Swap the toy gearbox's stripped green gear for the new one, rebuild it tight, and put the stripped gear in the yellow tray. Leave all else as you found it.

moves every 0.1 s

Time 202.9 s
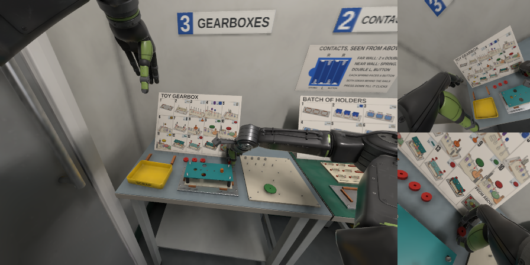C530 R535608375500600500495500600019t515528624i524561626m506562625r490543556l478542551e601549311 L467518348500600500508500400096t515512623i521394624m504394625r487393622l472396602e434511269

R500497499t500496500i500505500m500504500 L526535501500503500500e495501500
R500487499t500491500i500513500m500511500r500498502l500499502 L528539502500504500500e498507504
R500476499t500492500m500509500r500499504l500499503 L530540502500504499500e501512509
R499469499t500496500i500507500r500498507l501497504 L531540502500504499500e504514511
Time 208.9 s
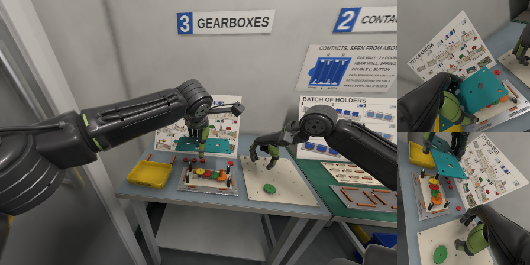C530 R556585350500600500444500583040t515519624i524574626m506574625r490540566l478539560e620567283 L502571353500600500492500400077t515498625i521406626m504407625r488407621l472406607e437531282

R499496499502500501500 L472456497500498500500e490473487
R498494499503501502500 L471456497e491479489
R493492499503503501500 L472457497499499500500e493480487
R487491500501504500500 L471456497499499500500e497476486
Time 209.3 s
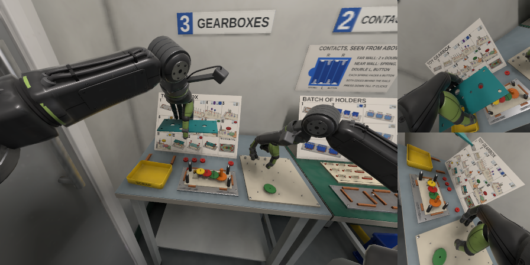C530 R555583350498600503446496584040t515519624i524574626m506574625r490540566l478539560e620567282 L489550352500600500495500400077t515498625i521406626m504407625r488407621l472406607e432521276

R479492500500507500500 L472456497500498500500e499479487
R472495500501511500500 L472456497e500485489
R462497501501513499500 L472457497500499500500e503487491
R453498502501515499500 L471457498500498500500e508487492
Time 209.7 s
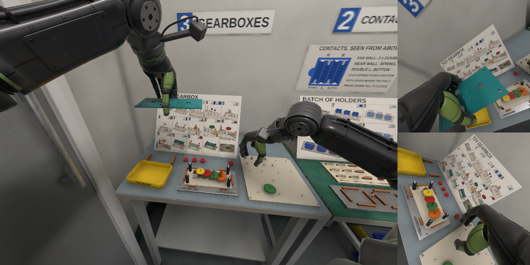C530 R542581351499600504458496591040t515519624i524574626m506574625r490540566l478539560e616558292 L476532351500600500497500400077t515498625i521406626m504407625r488407621l472406607e432513271

R448498502501516500500 L472458498e513487493
R447498502501516500500 L475461497500499500500e518489494
R448498502501515500500 L481468497
R450500502501515500500 L487477497
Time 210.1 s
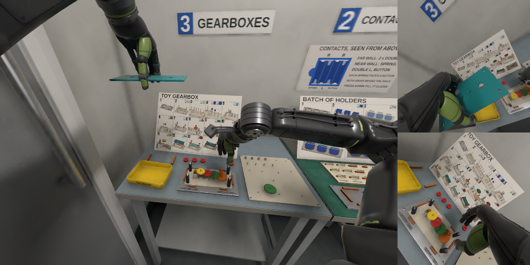C530 R520581352500600504480496598040t515519624i524574626m506574625r490540566l478539560e600540310 L466516350500600500499500400077t515498625i521406626m504407625r488407621l472406607e438508268

R455503502501515501500 L493488498
R461508501501515501500 L497495498501499500500
R471515500501513500500
R481520500501511500500e469496513 Li499508501l501500500
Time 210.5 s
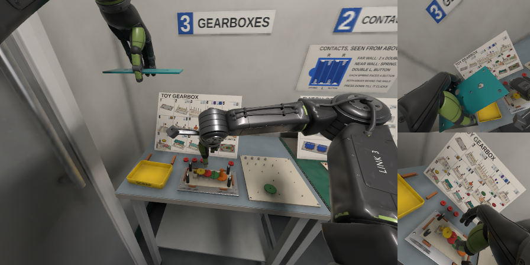C530 R503586353500600504501496600040t515519624i524574626m506574625r490540566l478539560e579532322 L464513350500600500499500400077t515498625i521406626m504407625r488407621l472406607e441507268

R490522499501508500500
R496520498500505500500
R499518498
R500516499
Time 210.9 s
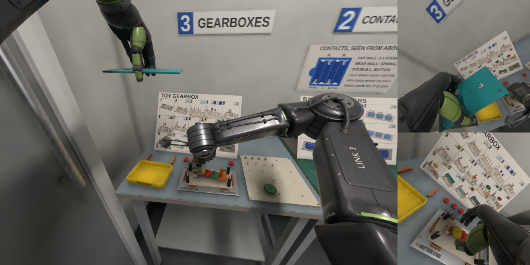C530 R500595353501600503510496599040t515519624i524574626m506574625r490540566l478539560e572533325 L464512350500600500500500400077t515498625i521406626m504407625r487407621l473405607e441507268

R500512499501500500500
R500509499
hold
hold
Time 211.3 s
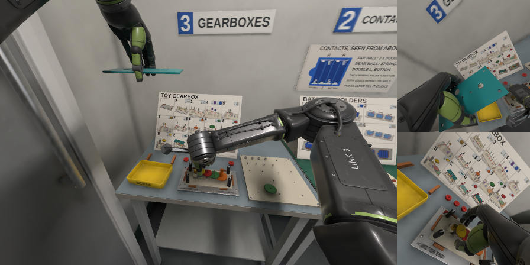C530 R500600353501600504510496599040t515519624i524574626m506574625r490540566l478539560e572535326 L464512350500600500500500400077t515498625i521406626m504407625r487407621l473405607e441507268

hold
R499499498t500511500i500494500m500490500
R498499497 Lr501503500l499501501
Rt500505500i500494500m500495500
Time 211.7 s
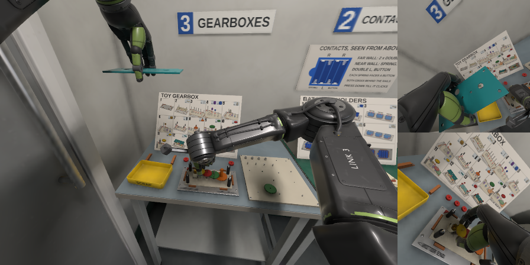C530 R499600352501600504510496599027t515527625i524569626m506567626r490540566l478539560e572535326 L464512350500600500500500400077t515498625i521406626m504407625r488407621l472405607e441507268

Ri500496500
Rt500505498i499497499m500496498l501500499 Li500508501l500499500
Rt501511497i499496498m500494497r500500497l501500497 Ll500501500
R500496498m500494498
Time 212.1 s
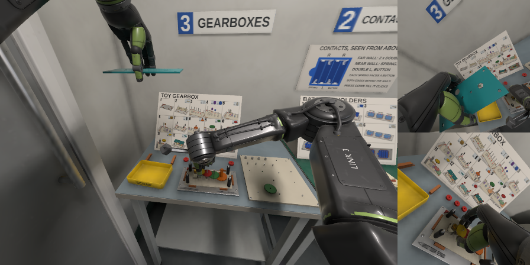C530 R499600352501600504510496599025t515527624i524568625m506567625r490540565l479539558e572535326 L464512350500600500500500400077t515498625i521406626m504407625r488407621l472406607e441507268

R500493498r500500497l501500497
R499491499r500500497l500500498 Ll499497499
R499492499t500508498l500500498
Rr500500497l500500498
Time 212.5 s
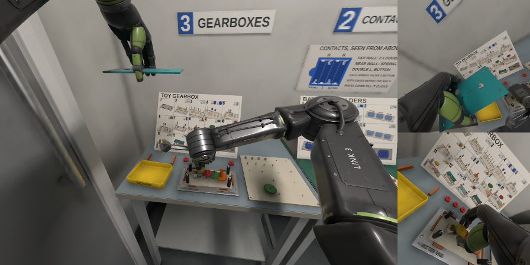C530 R500597352501600504510496599025t516528624i524568625m506567625r490540561l479539555e572534325 L464512350500600500500500400077t515498625i521406626m504407625r488407621l472405607e441507268

R500497499
Rr500501497l500501498 Lt499487501l501501500
hold
R499498499 Lr500504501l500499500
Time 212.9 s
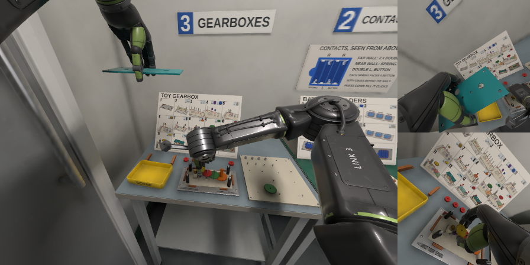C530 R500597352501600504510496599025t516528624i524568625m506567625r490541558l479540553e572534325 L464512350500600500500500400077t515498625i521406626m504407625r488407621l472405607e441507268

R499492499r500501499l500501498 Lt499486500l500501501
R499485499e502492497
R500483499e503491496 Li500508501r500502500l500499500
R501483501r499501499e504493496 Li500509501l500501501
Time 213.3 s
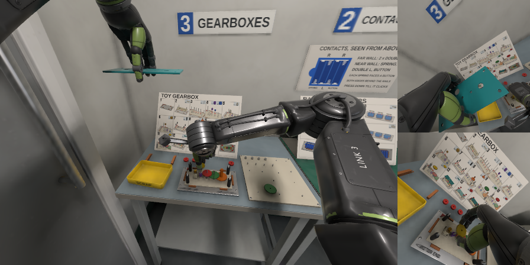C530 R500591352501600504510496599025t516527624i524568625m506567625r490541557l478541551e573532324 L464513350500600500500500400076t514497625i521405626m504407625r488407622l472404607e441507268

R504486506500499500500e507497496
R507489511500498500500 Lr500503500l500501500
R510493517499497500500 Lt500487501l500501500
R512496522500496500500
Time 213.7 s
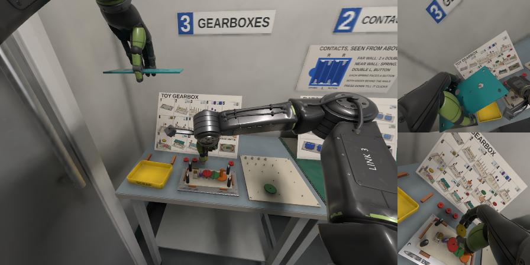C530 R503587359501600504507496600025t516527624i524568625m506567625r490542556l478541551e577532323 L464513350500600500500500400077t515498625i521406626m504407625r488407622l473407608e441507268

R516498529500496500500 Lr500503500l500499500
R519501532500496500500
R518507530500496501500 Ll499497499
R514513525500495500500t499510498i500496500m500494498r500501499
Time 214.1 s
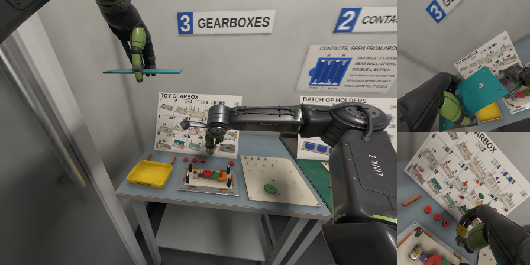C530 R511590373500600504500496600025t516527624i524568625m506567625r490542556l478541551e583537321 L464513350500600500500500400077t515498625i521406626m504407625r488407622l472405607e441507268

R510519517500496500500t499512497i500495499e507509499 Ll499500500
R506524509501497500500t499510497e505509500 L499499498
R502524504501498500500t500508498i499496499m500495498l500501500e502511502
R500523500e499509503 Li501508501l500498499
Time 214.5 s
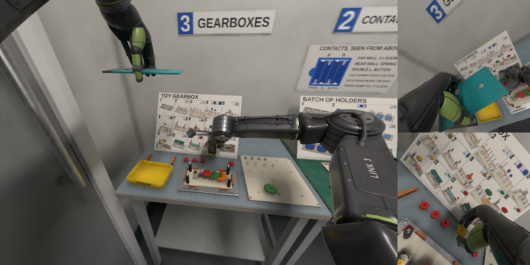C530 R513600377500600504496496600025t514527624i524567625m506567625r490543556l478542551e585541321 L464513350500600500500500400077t515498625i521406626m504407625r488407621l472405607e441507268

R500520499t501509498 Ll501500500
R499516498
R499512498 Ll500499499
R499507499 Li499508501l500501500
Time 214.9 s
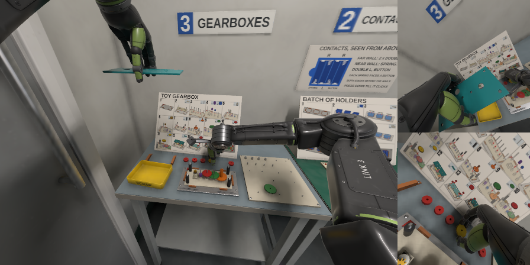C530 R513607377500600504496496600025t515527624i524567625m507567625r490543556l478542551e585544322 L464513350500600500500500400076t515498625i522406626m504407625r488407621l472405607e441507268

R500503499
Ll500501500
hold
Lr500504501l499498500
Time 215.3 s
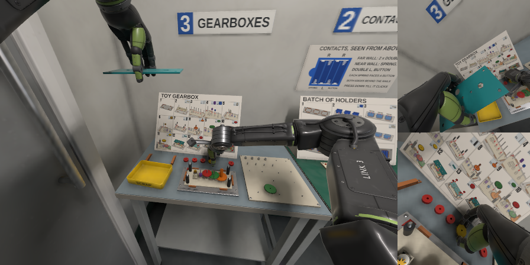C530 R513608377500600504496496600025t515527624i524567625m507567625r490543556l478542551e585544322 L464513350500600500500500400077t515498625i521406626m504407625r488407621l473407608e441507268

Rt501507499i500498500m500496499
Rt500502500i500499500m500499500
Rt500499500i500501500m500501500 Lr500502500
Rt500497500i500503500m500503500 Ll500501501
